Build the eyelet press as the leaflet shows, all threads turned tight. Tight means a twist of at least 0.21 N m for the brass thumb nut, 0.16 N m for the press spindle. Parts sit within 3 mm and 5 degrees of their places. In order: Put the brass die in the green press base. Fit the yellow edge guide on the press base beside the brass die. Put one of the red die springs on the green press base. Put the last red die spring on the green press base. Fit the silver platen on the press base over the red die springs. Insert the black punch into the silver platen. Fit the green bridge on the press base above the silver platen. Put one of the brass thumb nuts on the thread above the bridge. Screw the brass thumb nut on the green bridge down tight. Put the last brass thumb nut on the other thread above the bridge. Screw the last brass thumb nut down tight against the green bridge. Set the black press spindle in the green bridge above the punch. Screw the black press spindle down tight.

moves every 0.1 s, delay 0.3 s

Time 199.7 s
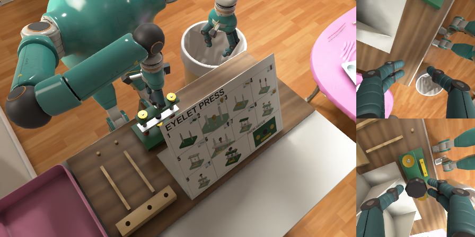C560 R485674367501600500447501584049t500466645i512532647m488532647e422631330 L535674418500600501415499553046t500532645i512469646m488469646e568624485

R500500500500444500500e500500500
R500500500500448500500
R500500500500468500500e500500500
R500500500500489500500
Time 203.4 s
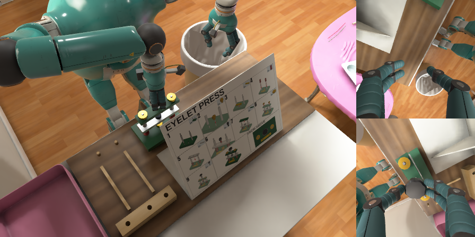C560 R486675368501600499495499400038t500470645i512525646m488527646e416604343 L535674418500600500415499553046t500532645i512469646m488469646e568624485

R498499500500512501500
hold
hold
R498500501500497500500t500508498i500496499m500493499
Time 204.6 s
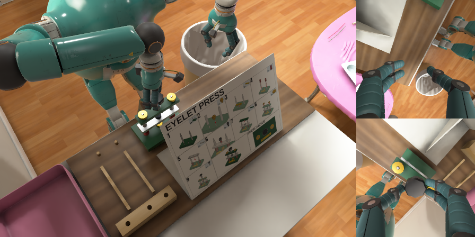C560 R485674368501600499490499400044t500468646i512528647m488528647e416609340 L535674418500600501415499553046t500532645i512469646m488469646e568624485

R500500500500444500500i500502500m500501500e503512494
R499500500500445500500m500501500
R500500499500444500500e503511495
R500501499499444500500i500501500m500501500
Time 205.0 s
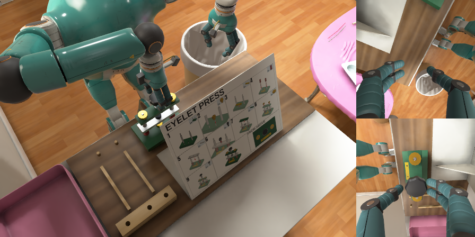C560 R485675368501600500576499435048t500465646i512530647m488531647e418616335 L535674418500600500415499553046t500532645i512469646m488469646e568624485

R500500500499445500500i500501500e503510496
R500500500500444500500e502506498
R500500500500444500500i500501500
R500500500500445500500e503508497
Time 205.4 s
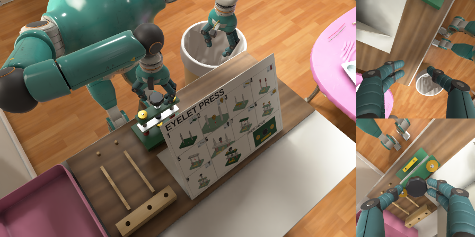C560 R485674367501600500600499503049t500465646i512532647m488532647e418620334 L535674418500600500415499553046t500532645i512469646m488469646e568624485

R500500500500445500500
R500500499500444500500
R501501500499444500500e505510498
R501500500499444500500
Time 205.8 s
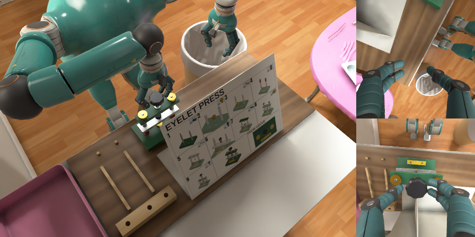C560 R485675367501600500564500576050t500465646i512532647m488532647e419624332 L535674418500600500415499553046t500532645i512469646m488469646e568624485

R500499500500444500500
R500500500500444500500e504509498
R500501500500445500500
R500500501500445500500
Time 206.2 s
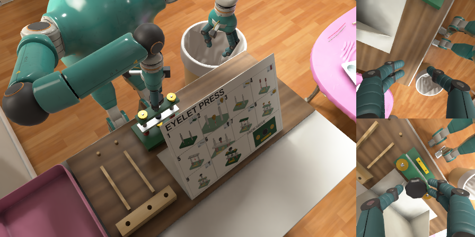C560 R485675367501600499485501599050t500465646i512533647m488532647e421629331 L535674418500600501415499553046t500532645i512469646m488469646e568625485

R500500500500444500500e506511499
R500500500499445500500e501498501
R500500500499448500500e499495501
R500499500500467500500
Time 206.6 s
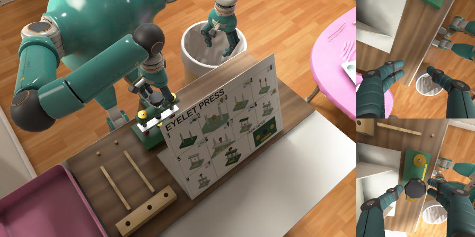C560 R485675367500600500416500554050t500465646i512533647m488532647e423634330 L535674418500600500415499553046t500532645i512469646m488469646e568624485

hold
hold
hold
R500500500500501500500t500505500i500496500m500496500
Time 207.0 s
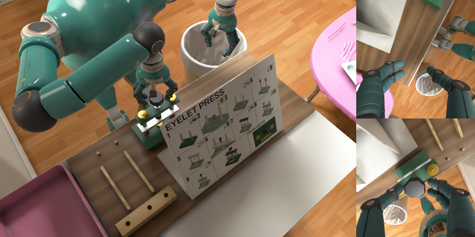C560 R485674367500600499401500486050t500465646i512533647m488532647e423634330 L535674418500600500415499553046t500532645i512469646m488469646e568624485

R500500500500502499500i500495500m500495500
R500500500500503499500t500506500i500495500m500495500
R500500500500504500500t500500499i500495500m500495500
R500500500500509500500i500495500m500495500
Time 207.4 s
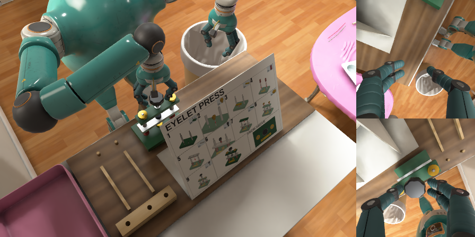C560 R485674367501600499401501488045t500468646i512530647m488530647e423634330 L535674418500600501415499553046t500532645i512469646m488469646e568624485

R500500500500518500500i500495500m500499500
R500500500500535500500t500503500i500499500m500498500e497491502
R500500500500550500500t500508499i500497499m500496499
R500500500500557500500t500512498i500494498m500492498
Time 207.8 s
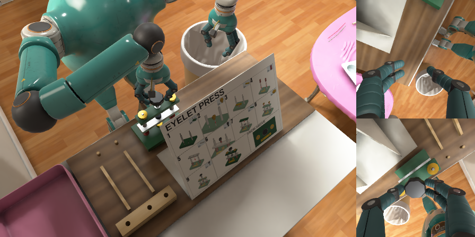C560 R485674367501600499400501503041t500468645i512525647m488527647e423633330 L535674418500600501415499553046t500532645i512469646m488469646e568624485

R500500500500559500500t500510498e496488503
R500500500500559500500
R500500500500559500500t500508498e495488503
R500500499500559500500m500491498
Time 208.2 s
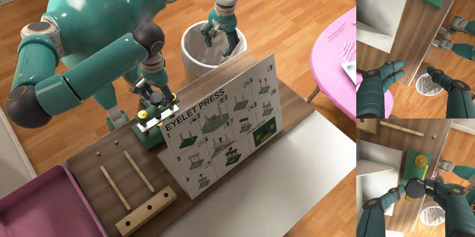C560 R485675367501600499426501567039t500470645i512525647m488527647e422630331 L535674418500600501415499553046t500532645i512469646m488469646e568624485

R500500499500559500500t500509498i500493498m500491497e496488504
R500500499500559500500i500492498m500490497
R500500499500559500500e496488504
R500500499500559500500
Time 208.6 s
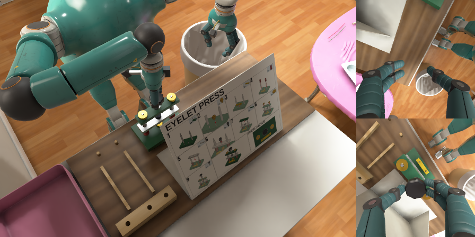C560 R485675368500600499517501599038t500471645i512526647m488527647e420623333 L535674418500600500415499553046t500532645i512469646m488469646e568625485

R500500498500559500500e495487505
R500500498500559500500
R499500498500559500500
R499500498500559500500e496486507
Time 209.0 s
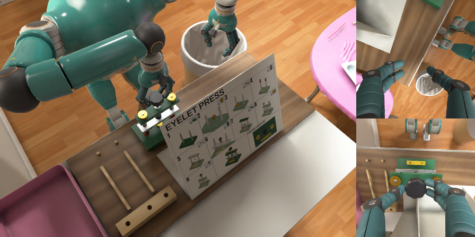C560 R485675368500600500582500558038t500471645i512526647m488527647e419619334 L535674418500600500415499553046t500532645i512469646m488469646e568624485

R499500498500559500500
R499500498499559500500
R498500498500559501500e497486508
R498500498500559501500
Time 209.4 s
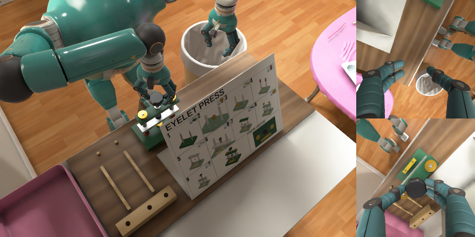C560 R486675368501600500596499473038t500471645i512526647m488527647e418614337 L535674418500600500415499553046t500532645i512469646m488469646e568624485

R498500499500559500500
R498500499500558500500e496486510
R498500499500559501500
R498500500500559501500
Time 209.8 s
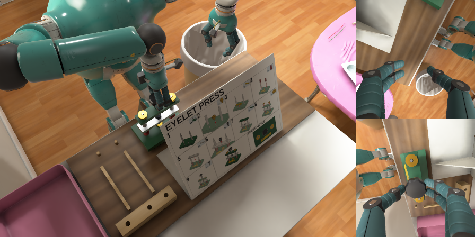C560 R486675368501600500539500408038t500471645i512526647m488527647e417608340 L535674418500600500415499553046t500532645i512469646m488469646e568624485

R498500500500555500500e498485512
R498500500500534500500
R498500501
hold
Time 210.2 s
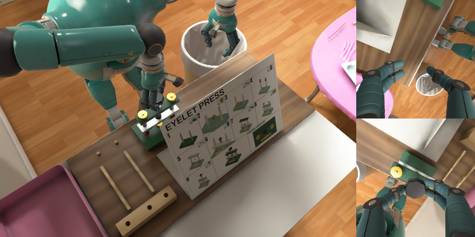C560 R486675367501600500454501411038t500470645i512525647m488527646e416603344 L535674418500600501415499553046t500532645i512469646m488469646e568624485

hold
R500500500500500500500
hold
hold
hold
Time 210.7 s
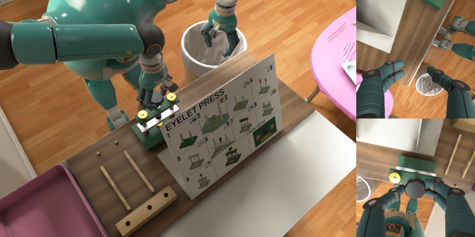C560 R486675367502600500437501423038t500470645i512525646m488526646e415600347 L535674418500600501415499553046t500532645i512469646m488469646e568624485

R499500501499497501500t500506499i500496499m500495499
R498500501499492502500t500501500i500499500m500499500e503507495
R498500502499474502500t500499500i500501500m500501500e505527479
R498500501500454501500t500497500i500502500m500503500e505535474
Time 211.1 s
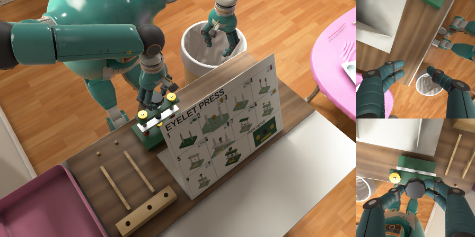C560 R486675367501600500438500422038t500470645i512525647m488526646e416600347 L535674418500600501415499553046t500532645i512469646m488469646e568624485

R499500500500446500500t500496500i500503500m500504500
R499500500500445500500t500496500m500504500
R500500500500444500500t500498500
R500500500500445500500t500500499e501511494
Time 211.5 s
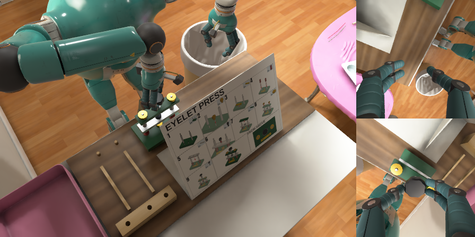C560 R485675368500600499481499402043t500468646i512528647m488528647e417609340 L535674418500600500415499553046t500532645i512469646m488469646e568624485

R500500500500445500500t500501500i500503500m500502500
R499500500500444500500
R500501500500444500500e502511495
R500500499500445500500
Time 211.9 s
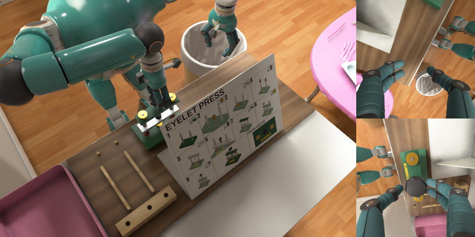C560 R485675368501600499560498420048t500466645i512530647m488531647e418615336 L535674418500600501415499553046t500532645i512469646m488469646e568624485

R500500499500445500500
R500500500500445500500e502506498
R500500500500444500500
R500499500499445500500e501507497
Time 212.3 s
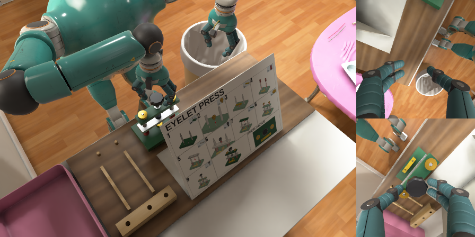C560 R485675367502600499600498503049t500466646i512532647m488533647e419622333 L535674418500600500415499553046t500532645i512469646m488469646e568624485

R500501499499445500500
R501500500500444500500
R501500500500445500500e504511497
R500500500500445500500
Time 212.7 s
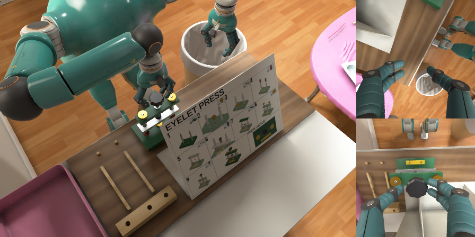C560 R485675367502600499564499577049t500466646i512532647m488533647e419625332 L535674418500600500415499553046t500532645i512469646m488469646e568624485

R500500500500444500500e504509498
R500500500500444500500
R500500500499445500500
R500501500499445500500e506510499
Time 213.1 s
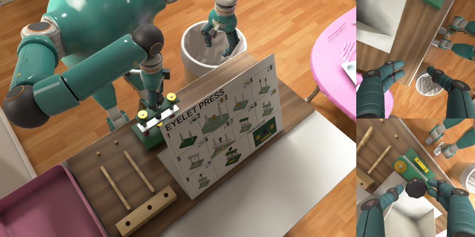C560 R485675367501600501496499600049t500466646i512532647m488533647e421629330 L535674418500600500415499553046t500532645i512469646m488469646e568625485

R501500500500445500500e505506500
R501500500500445500500e502499501
R500500501500444500500e502499501
R499500501500448500500
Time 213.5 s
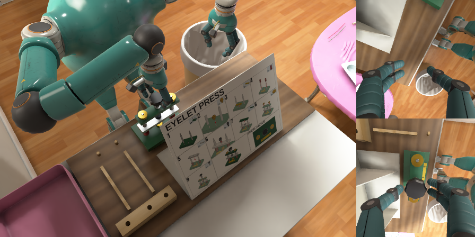C560 R485675367500600500423500564049t500466646i512532647m488533647e423634330 L535674418500600501415499553046t500532645i512469646m488469646e568625485

R500500500500468500500
R500500500500488500500
hold
hold
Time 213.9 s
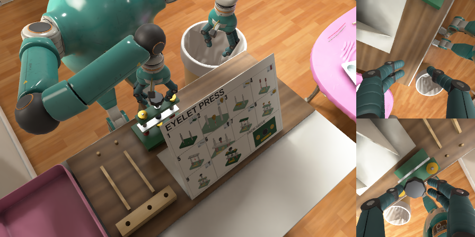C560 R485675367500600500400500492049t500466646i512532647m488533647e424635330 L535674418500600501415499553046t500532645i512469646m488469646e568624485

R501500500500502499500t500504500i500495500m500496500
R501500499499503499500t500505500i500494500m500495500
R501500499499503499500t500505500m500495500
R500500500500503500500t500500499i500494500m500495500
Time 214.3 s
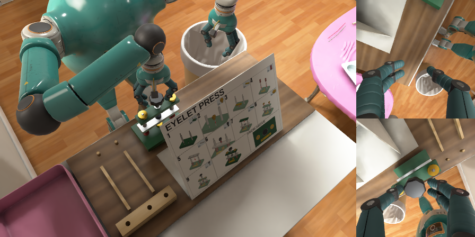C560 R485675367500600500401500488048t500467646i512532647m488532647e424636330 L535674418500600501415499553046t500532645i512469646m488469646e568624485

R500500500500509500500t500499500i500494500m500495500e496494500
R500500499500518500500t500504499i500498499m500498499
R500500500500535500500t500509498i500495498m500495498
R501500500500550500500t500513497i500493497m500492498
